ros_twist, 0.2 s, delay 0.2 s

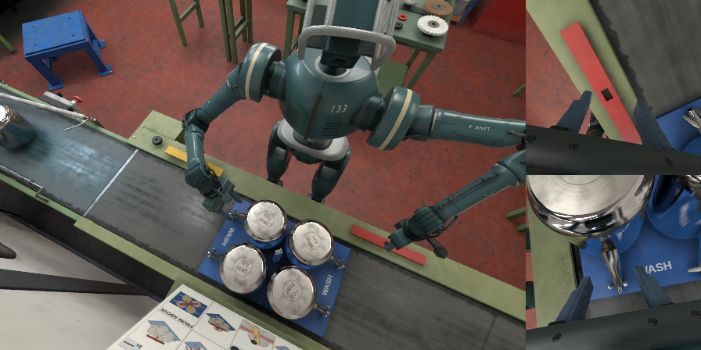R 420 -141 89, 0 50 -87, 100 0 0, 62. L 290 412 86, 8 8 -99, 76 -65 1, 62. Base. Camera 644 71 965, -40 -18 -90, -43 90 1

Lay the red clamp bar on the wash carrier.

right_twist: {linear: {x: 0.000, y: 0.000, z: 0.000}, angular: {x: 0.00, y: 0.00, z: 0.00}}
right_gripper: {position: 0.062}
left_twist: {linear: {x: -0.022, y: 0.048, z: 0.001}, angular: {x: -0.15, y: 0.06, z: 1.09}}
left_gripper: {position: 0.062}
cmd_vel: {linear: {x: 0.000, y: 0.000}, angular: {z: 0.00}}
